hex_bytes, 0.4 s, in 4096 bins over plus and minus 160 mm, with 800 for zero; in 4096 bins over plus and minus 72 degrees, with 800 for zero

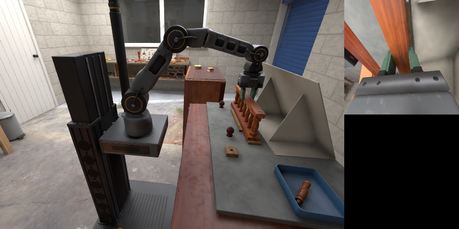R 352 254 701, 2 100 0, 99 -2 -16, 32. Base. Camera 398, 0 44 90, 100 0 0

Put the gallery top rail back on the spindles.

8007FF8608027F67FF78F800800800
